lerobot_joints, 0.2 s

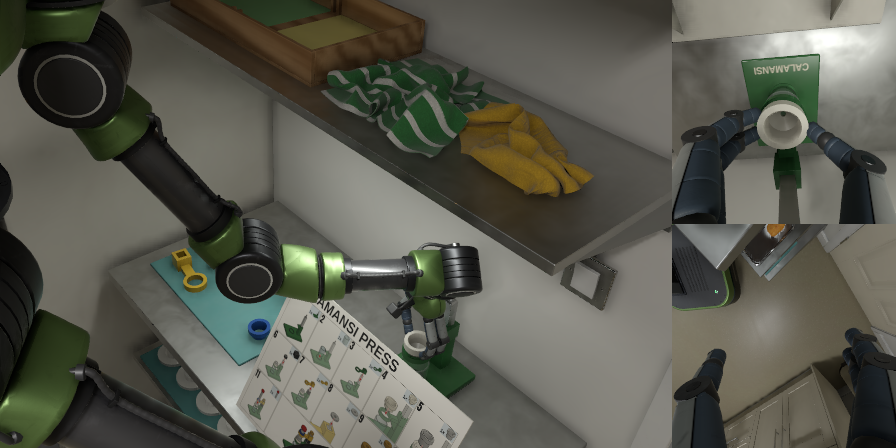R joints 0 39 37 0 -116 0, 601 -220 114, 0 0 -100, 100 0 0, 126, tips 0 -75 146, 12 74 147, -12 74 147. L joints 4 26 63 -38 -102 -72, 590 320 133, 0 0 -100, -43 90 0, 47, tips 0 32 145, 12 -32 147, -12 -32 146. Torso joints 835. Base. Camera 330 -596 1088, 8 80 -59, 100 -7 4
{"right_j1.pos": -0.1, "right_j2.pos": 39.0, "right_j3.pos": 36.8, "right_j4.pos": 0.0, "right_j5.pos": -115.8, "right_j6.pos": 0.1, "right_grip.pos": 100, "right_thumb_x.pos": 0.0, "right_thumb_y.pos": -74.8, "right_thumb_z.pos": 145.6, "right_index_x.pos": 11.5, "right_index_y.pos": 73.6, "right_index_z.pos": 146.7, "right_middle_x.pos": -11.5, "right_middle_y.pos": 73.6, "right_middle_z.pos": 146.7, "left_j1.pos": 3.7, "left_j2.pos": 25.6, "left_j3.pos": 62.8, "left_j4.pos": -37.8, "left_j5.pos": -102.5, "left_j6.pos": -71.7, "left_grip.pos": 37, "left_thumb_x.pos": 0.0, "left_thumb_y.pos": 31.7, "left_thumb_z.pos": 144.8, "left_index_x.pos": 11.5, "left_index_y.pos": -32.2, "left_index_z.pos": 146.6, "left_middle_x.pos": -11.5, "left_middle_y.pos": -31.7, "left_middle_z.pos": 146.3, "t1.pos": 834.5, "forward.pos": 0.0, "left.pos": 0.0, "turn_left.pos": 0.0}

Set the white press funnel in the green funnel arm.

{"right_j1.pos": -0.1, "right_j2.pos": 39.0, "right_j3.pos": 36.8, "right_j4.pos": 0.0, "right_j5.pos": -115.8, "right_j6.pos": 0.1, "right_grip.pos": 100, "right_thumb_x.pos": 0.0, "right_thumb_y.pos": -74.8, "right_thumb_z.pos": 145.6, "right_index_x.pos": 11.5, "right_index_y.pos": 73.6, "right_index_z.pos": 146.8, "right_middle_x.pos": -11.5, "right_middle_y.pos": 73.6, "right_middle_z.pos": 146.8, "left_j1.pos": 3.7, "left_j2.pos": 25.8, "left_j3.pos": 60.9, "left_j4.pos": -37.5, "left_j5.pos": -101.0, "left_j6.pos": -70.6, "left_grip.pos": 25, "left_thumb_x.pos": 0.0, "left_thumb_y.pos": 18.5, "left_thumb_z.pos": 141.9, "left_index_x.pos": 11.5, "left_index_y.pos": -21.2, "left_index_z.pos": 144.6, "left_middle_x.pos": -11.5, "left_middle_y.pos": -21.7, "left_middle_z.pos": 144.5, "t1.pos": 834.5, "forward.pos": 0.0, "left.pos": 0.0, "turn_left.pos": 0.0}
